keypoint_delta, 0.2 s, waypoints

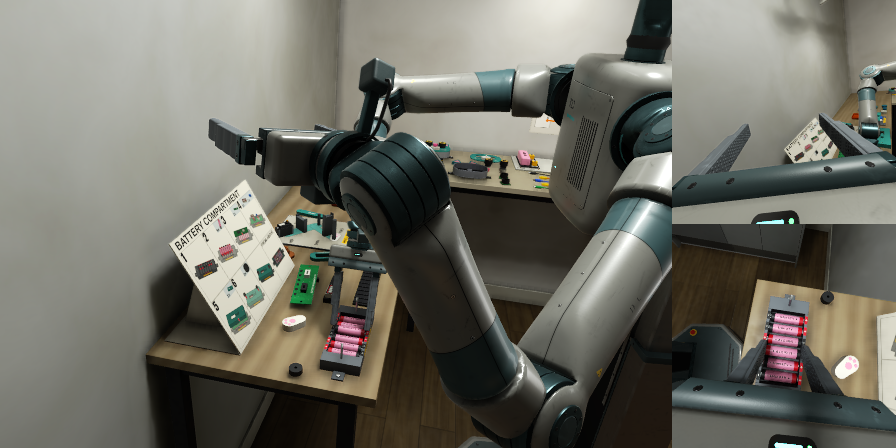R 61 657 892, -9 90 -43, -98 0 21, 65. L -73 158 594, -49 7 87, 87 13 48, 128. Camera 1556, 2 42 91, 100 -4 0

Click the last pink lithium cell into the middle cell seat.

R496493477474516554543516539 L500501499
